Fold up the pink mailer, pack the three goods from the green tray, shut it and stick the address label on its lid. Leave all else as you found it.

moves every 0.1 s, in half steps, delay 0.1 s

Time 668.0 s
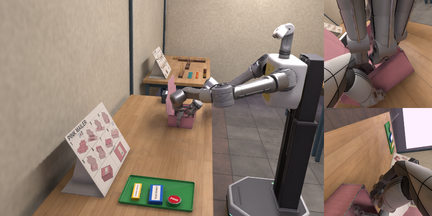C520 R543659677438577516478503402000t518545633i526556635m507554634r489555632e611650767 L528678680491600499477497403007t517460633i525438634m506437634r489438631e574599590

R502516504 Lt498495499
R502520504i499498500 Lt498495498i500503499m500502499
R502526504498500499500 Lt498494498
R501532506496500499500 Lt498494498
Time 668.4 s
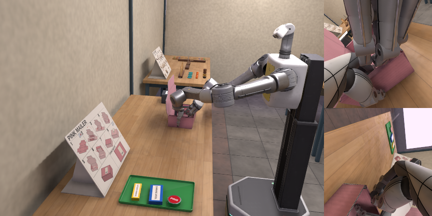C520 R543660677437576515478502402000t517542634i524552635m507555634r489555632e613651767 L528678680491600499477497403006t517460633i525438634m506438634r489438631e574600591

R501534508494500501500 Lt498495499m500503499
R500534510496500499500i501503501 Lt498495499
Ri502504501 Lt498495498
R499532507501502496500 Lt498494498
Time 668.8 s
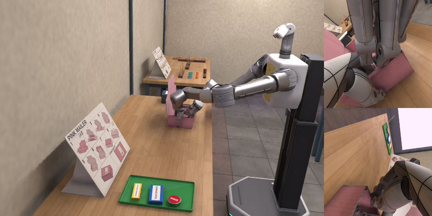C520 R544661677436576512479497402000t517541634i523551634m507555634r489555632e615653768 L528678680491600499477497403006t517460634i525438634m506438634r489438631e574600591

Rt501504498 Lt498494498
Lt498495499i499504499
R499530507 Lt498495499
R499520507t501504499i502505502 Lt499497499i500502499m500501499r499500500
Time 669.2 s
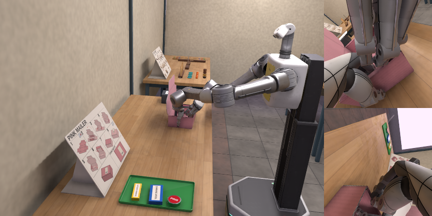C520 R543661677436576512478497402000t517540634i523551633m507555634r489555632e615654768 L528678680491600499477497403006t517460634i525438635m507438634r489438631e574600591

R501502508500500497500 Lt500500499i501500500m500501500r500501500
R501482511493500499500 Lt500501500i500499500m500499500r500499500
R502464514482500503500 Lt500501500
R504462511481500505500t501507498i500497499m500499500 Lt500501500i500499500m500498500r500498500
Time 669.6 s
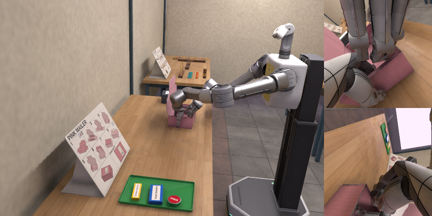C520 R543657679436577507478491403000t517543633i525556635m507555634r489555632e616654770 L528678680491600499477497403009t517462634i525437635m507437634r489437631e574600590

R507478508489500504500t504519491i498490495m499495497 Lt500501500i500498500r500498500
Rt506530483i496483491m499491495 Lt499505500i500495500m500495500r500495500
Rt505522489i496488494m499494497 Lt499509500i500491500m500491500r500490500
R500500500t502511495i499490496m500498499 Lt498509501i500491501m500491501r500490500
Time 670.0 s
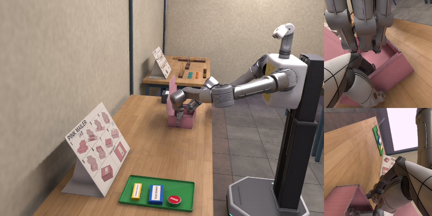C520 R544655679435576504478486403000t519549631i521558635m506551633r489555632e617655772 L528678680491600499477497403019t516467634i525431635m507431634r489431631e574600590

Rt500502499i503494498m500502501
Rt499493501i501499500m501504502 Lt499503500
Rt499494501 Lm500499500
hold
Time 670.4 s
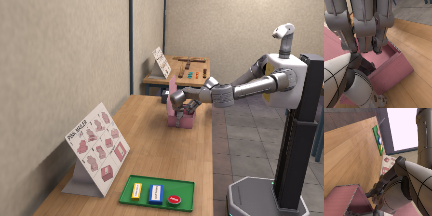C520 R543655679435576504478486403000t518545631i526557636m506554634r489555632e617655771 L528678680491600499477497403031t515473634i525426636m507426635r489425631e574600590

R503500500t501504499i499496499m500499500 Lt500501500
Rt498491502i500501501m500500501 L503500500
Rt499494502
Rt499495502i500501500
hold
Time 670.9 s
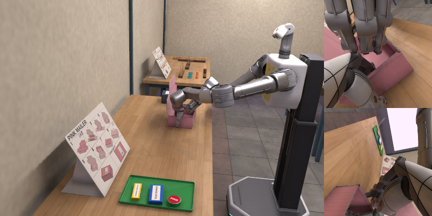C520 R544655679435576504478486403002t517538633i525557636m507555635r489555632e617655771 L528678680491600499477497403032t515473634i525426636m507425635r489425631e574600590

R503494503t500502501i500499500 L503492503
R511476514499494494500i500499500 L502460501501500498500e497476500
R523460529497486487500t501503501 L503424500503498497500
R536464547497484487500t501504500e501468560 L502404501502498494500
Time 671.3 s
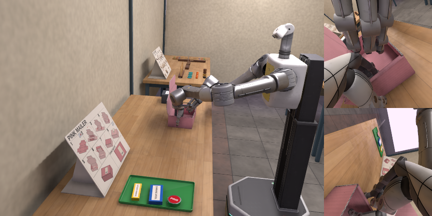C520 R545652681437578501481486403000t517539634i525556636m507555636r489555632e617653773 L528673680492600500478498403032t515473634i525426636m507425635r489425631e574598590

R541476554496486489500t501505500 L507406498502500494500
R528490535498492493500t501509497i499495498m500497498 L524414480
R511496514t502521491i497487494m499494496 L540426463
Rt504532484i495481491m499490495 L531456468
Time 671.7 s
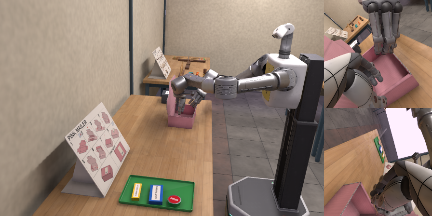C520 R551648689442581495488485402000t518546634i525554635m506554634r489555632e618648785 L532652676494600501478500402032t515473634i525426636m507425635r489425631e578586582

Rt505524489i496486494m499493497 L513484487
Rt503513494i497491496m500497499
R500500503t501503498i498494498m500501500
Rt499497500i500498499m500503501
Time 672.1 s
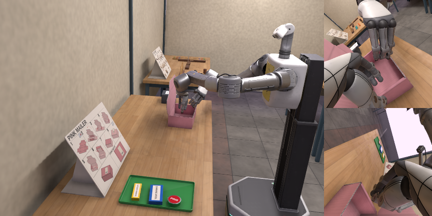C520 R551648689442582495488486402000t518547633i525556636m506551634r489555632e618648785 L534651674495600501478500402032t515474634i525426636m507425635r489425631e578585580

hold
Rt500499500 L504498498
hold
L503498500
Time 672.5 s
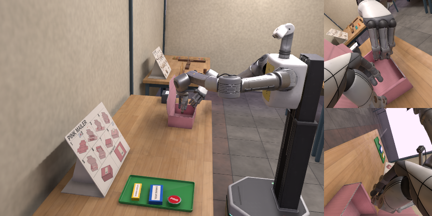C520 R551648689442581495488486402000t518544633i525555635m506554635r489555632e618648785 L534651674495600501478500402032t515474634i525426636m507425635r489425631e579585580

Rm501500500
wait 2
B500503499
B501513497
B503528494
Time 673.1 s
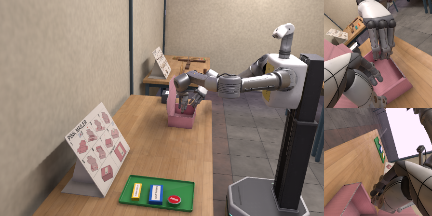C520 R551648689442581495488485402000t518544633i525555635m507554635r489555632e618648784 L534650674495600501478500402032t515474634i525426636m507425635r489425631e578584580

Rt500502499 B504541492
Ri500498499 B505551490
Rt500502500 B506558488
Ri499498500 B506561487
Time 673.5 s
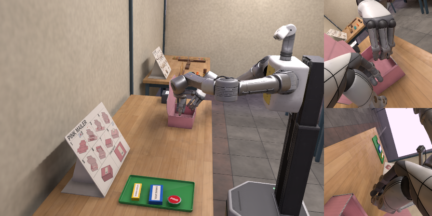C520 R546648671442581497485486402000t518544633i526555635m507554635r489555632e615648765 L528651657495600501475500403032t515474634i525426636m507425635r489425631e569585562

Ri499498500 B506559487
B505553488
B505543491
Rt500503500i499497499 B503531494
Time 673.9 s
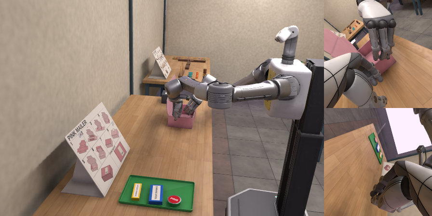C520 R540648655442582499481486403000t518544634i525555636m507554635r489555632e613648749 L522651642495600502472500404032t515474634i525426636m507425635r489425631e561584547

B502517496
Rt500503499
hold
hold
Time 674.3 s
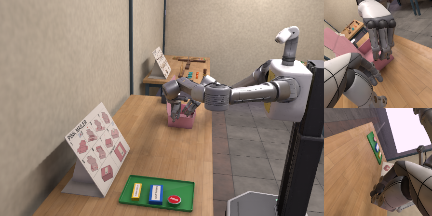C520 R538648651442581500480486403000t518545634i525555636m507554635r489555632e612648742 L520650638495600502471500404032t515474634i525426636m507425635r489425631e557584541

hold
hold
hold
hold
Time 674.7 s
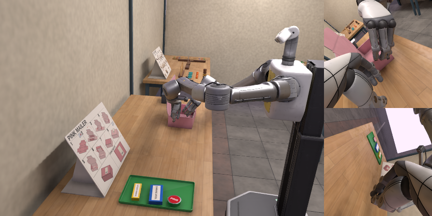C520 R538648651442581500480486403000t518544634i525555636m507554635r489555632e612648742 L520651638495600502471500404032t515474634i525426636m507425635r489425631e557585541

hold
R507476523494512501500 L504492467t500501500i499498500m500498500r500499500
R510458544486524502500t499498500i500503500m500505501r500505500 L502484430500498500500t499505500i499495500m500495500r500495500
R517462568482530501500t498488500i501506499m500513501r500512500 L502480412500490500500t499508500i500492500m500492500r500492500
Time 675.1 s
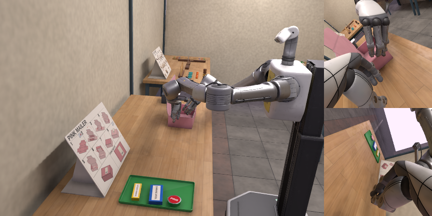C520 R538645655442581501475483405000t518544634i525555636m507554635r489556632e613648743 L520650633495600501471500404034t515474634i525424636m507424635r489424631e558584539

R519476588482532501500t497483501i501516501m500516501r500515500 L502480412500482500500t498510500i500490500m500490500r500490500e543478434
R519486600482534501500i500518500m500513499r500510499 L501482416501474498500t498511500i500489500m500489500r500489500e547472435
R521492602482534501500t499492500i499513500m500509500r500509500 L501484419500466497500t498511500i500489500m500490500r500489500e550474438
R521494602483534502500 L500484420500462497500m500493500r500493500
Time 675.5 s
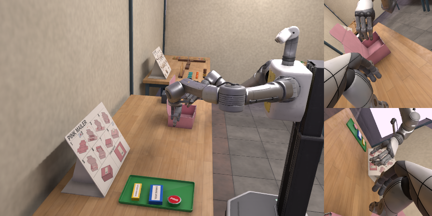C520 R542640673442581502454469417027t515528635i525572636m507571635r489570631e624653750 L520646615495600502486501401058t513486634i525412636m507412635r489411632e568579524

R521494602483534502500 L500484420500462500500
R519494600482534501500 L500484420500464500500
R519496600482534501500e571524508 L500486420501464498500
R519496600483536502500 L497488421500464497500
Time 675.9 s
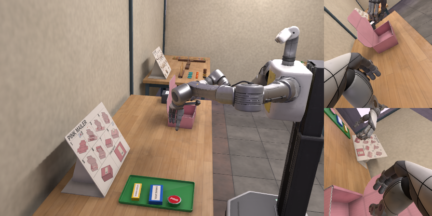C520 R546639697443582505434458438032t515527634i525575635m507574636r489575632e645660756 L519643595495600501517502402069t512492634i525406636m507407635r489406631e583573509

R521496602483536502500 L494490421498464499500
R520496603482534501500 L492490421500462500500
R518496602482534501500 L492492421500462500500
R519496600482536501500 L492496421500462500500
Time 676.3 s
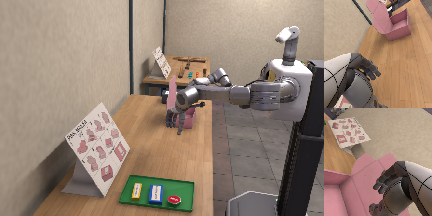C520 R550638716444582507423451459032t515527634i525575635m507575636r489575632e656663757 L518641580496600500541501409069t512492634i525406636m507406635r489406631e592570503

R519496600482536501500 L489498422500464500500
R521498602484534500500 L487502420501464498500
R520498603484534500500 L484502421501464498500
R518496602482534501500 L480504422500462500500
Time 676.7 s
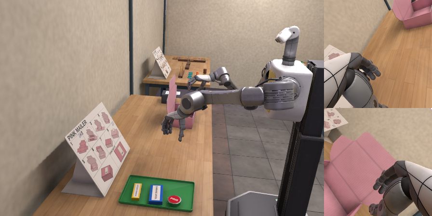C520 R554638737446583510416447486032t515527634i525575635m507575636r489575632e666665757 L515641563498600500564502423069t512492634i525406636m507406635r489406631e602567498

R519496600482534501500e513512487 L480506422498462499500
R521498602483534502500e510508490 L479508424498462499500
R519498600484530500500e511500499 L476512424500464500500
R517496593492518501500 L475512426500464500500
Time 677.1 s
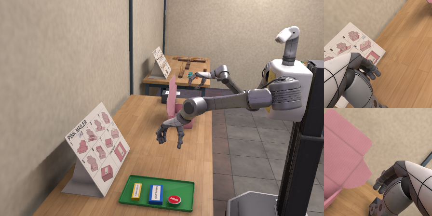C520 R558637759448584511417446514032t515527634i525575635m507575636r489575632e670666756 L510643546499600500583501444069t512492634i525406636m507406635r489406631e607566496

R516496579 L475514426500462500500
R512498548 L475516426499462502500
R506498518500502500500 L475516426499464502500
R502498501 L474518427500464500500
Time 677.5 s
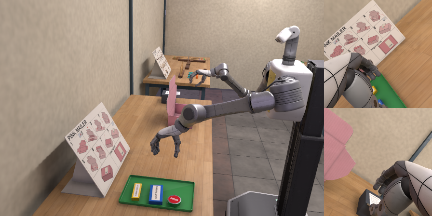C520 R560637772448585512418447519032t515527634i525575635m507575636r489575632e675663759 L504647530499600500595501469069t512492634i525406636m507406635r489406631e608567495

L474524427498464499500e482510506
L474530430498470499500
L476534437499478502500
L488546457
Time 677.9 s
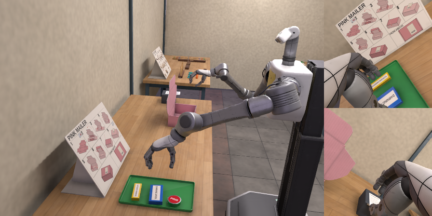C520 R560637772448585512418447520032t515527634i525575635m507575636r489575632e675663759 L498653514501600500600499492069t512492634i525406636m507406635r489406631e605569496

L497548482
L501532496
L502510501500500500500
hold
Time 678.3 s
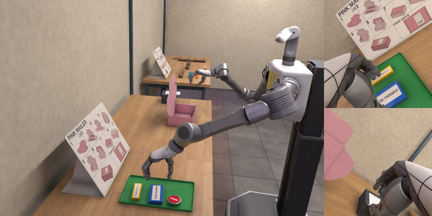C520 R560636772448585512418447520032t515527634i525575635m507575636r489575632e675663759 L497661510500600500600500495069t512492634i525406636m507406635r489406631e602574496

hold
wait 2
L502496501
L499496502
hold
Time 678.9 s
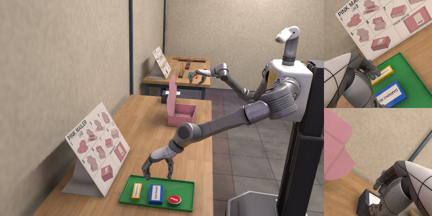C520 R560637772448585512418447520032t515527634i525575635m507575636r489575632e675663759 L497661510500600500600500495069t512492634i525406636m507406635r489406631e602574496

hold
hold
L494522488
L487546474500498500500
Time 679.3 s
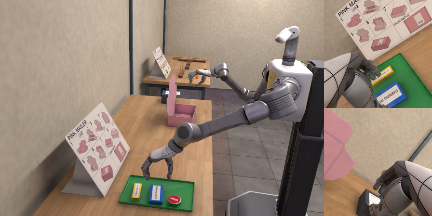C520 R560636772448585512418447520032t515527634i525575635m507575636r489575632e675663759 L496661510500600500600500495069t512492634i525406636m507406635r489406631e602574496

L488558480
L496554492
L502548501499500502500
L503540503t500498500m500502500r500501500
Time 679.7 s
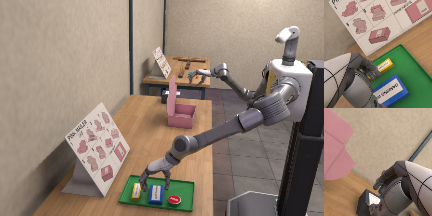C520 R560637772448585512418447520032t515527634i525575635m507575636r489575632e675663759 L494673506501600500600499496069t512492634i525406636m507406635r489406631e598580498

L503528503t501495500i500503500m500505500r500505500
L502518501
L502508501t501496500i500504500m500505500r500505500
Lt501496500i500504500m500505500r500505500
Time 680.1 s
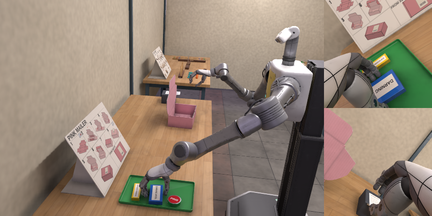C520 R560636772448585512418447520032t515527634i525575635m507575636r489575632e675663759 L494679507500600500600500496061t512488634i525409636m507411635r489411631e596584499

Li500504500m500505500r500505500
Lt501496500i500504500m500505500r500505500
Lt501496500i500505500m500505500r500505500
L503496500t500501500i500505500m500499500r500505500
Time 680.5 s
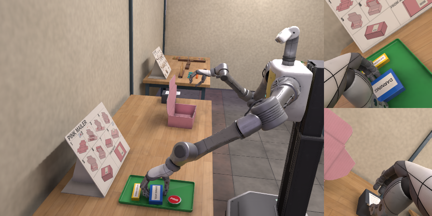C520 R560636772448585512418447520032t515527634i525575635m507575636r489575632e675663759 L494680507500600500600500496054t513485634i525414636m507416635r489416632e596585499

L503490500i500506500m500499500r500500499
L502480501t500499500i500501500m500501500r500501500
L502452501t501493499i500501499m500503499
L503422503t501488499i500503499m500504499r500501500
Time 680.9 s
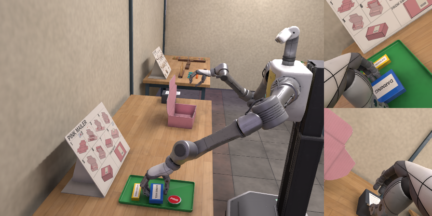C520 R560637772448585512418447520032t515527634i525575635m507575636r489575632e675663759 L494675506500600500600500496053t513486634i525417636m507417635r489418632e597582498

L506400512t501486499i499506499m500504499r500502499
L510396526t501488499
L517408549500502500500t501488498i499507499m500505499
L525426571t501488498
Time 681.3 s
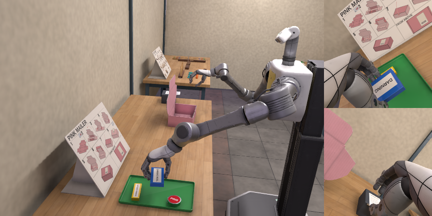C520 R560636772448585512418447520032t515527634i525575635m507575636r489575632e675663759 L495657510500600500600500496050t513484634i525417635m507417635r489418631e602574497

L531446589500504500500t501488498
L533460596t501488499e507480501
L535470600501504498500t500488499
L535476603t500488499
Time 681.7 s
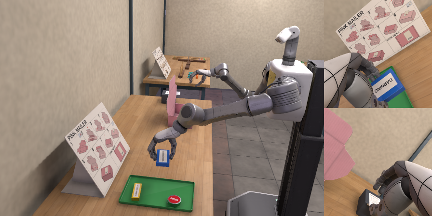C520 R560636772448585512418447520032t515527634i525575635m507575636r489575632e675663759 L501646529499600499600501494050t513484634i525418635m507418635r489418631e606569496

L535482603501504498500t500488499
L535484603t500488499
L535486603500504500500t500488499
L534488604t500488499
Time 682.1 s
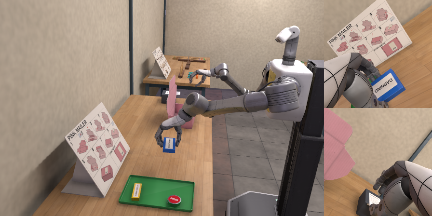C520 R560637772448585512418447520032t515527634i525575635m507575636r489575632e675663759 L509643550500600500600500492050t513484634i525418635m507418635r489418631e604568496

L534490604501504498500t500488498
L534490604t500488498e453514524
L535490603501504498500t500488498e449514528
L534490604t500488499e444518532
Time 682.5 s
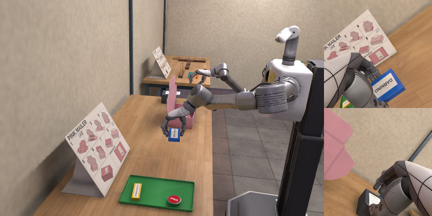C520 R560637772448585512418447520032t515527634i525575635m507575636r489575632e675663759 L516641575500600500599500489050t513484634i525418635m507418635r489418631e594572501

L531492605500504500500t500488499e436520541
L530494604t500488499e431518550
L530494604500504500500t500488499
L528494605t500488499
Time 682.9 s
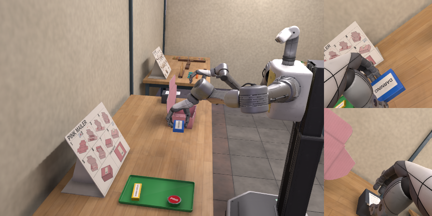C520 R560637772448585512418447520032t515527634i525575635m507575636r489575632e675663759 L522640598500600500599500487050t513484634i525418635m507418635r489418631e580576511

L527496607501504498500t500488499
L525498605t500488499
L523498606500504500500t500488498e432518584
L521500607t500488498i500506499e435516597
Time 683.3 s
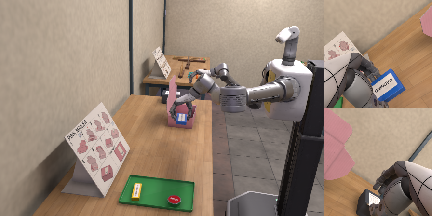C520 R560637772448585512418447520032t515527634i525575635m507575636r489575632e675663759 L527639618500600500599500485050t513484634i525418635m507418635r489418631e569580523

L520502606502504501500t500488498e444516598
Re497500500 L517504606t500488499
L513506605500502500500t500488499
L513504605500504500500t500488499
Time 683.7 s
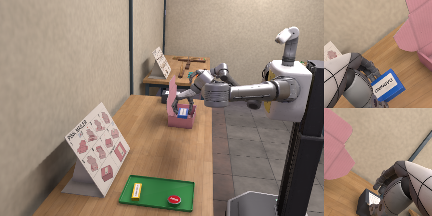C520 R560636772448585512418447520032t515527634i525575635m507575636r489575632e674664760 L530640641500600500599500483050t513484634i525418635m507418635r489418631e556583543

L514510604t500487499m500504500
L511506604502502501500t500487499
L513508605502504501500t500488499e483512607
L514508604t500488499e490512608
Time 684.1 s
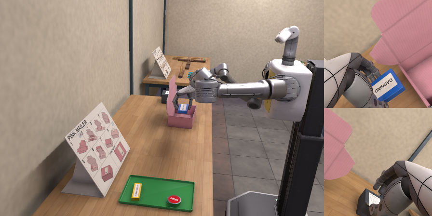C520 R560637773448585512418447520032t515527634i525575635m507575636r489575632e675663759 L532642664500600499598499481050t513484634i525418635m507418636r489418631e549587567

L514508604502504501500t500488499e496508607
L514508604t500487499
L514508604t500487498
L514508604502502501500t500487498
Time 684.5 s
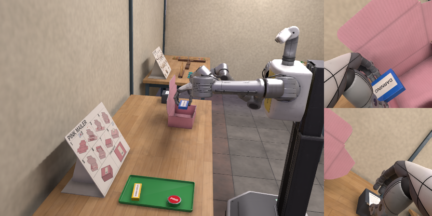C520 R560637773448585512418447520032t515527634i525575635m507575636r489575632e675663759 L535645690501600499598499479050t513484634i525418635m507418636r489418631e549589595

L515510602502504501500t500488498e521510604
L514514601t500488499e527510597
L513524593t500488499e531518595
L513536580t500488499e533524580
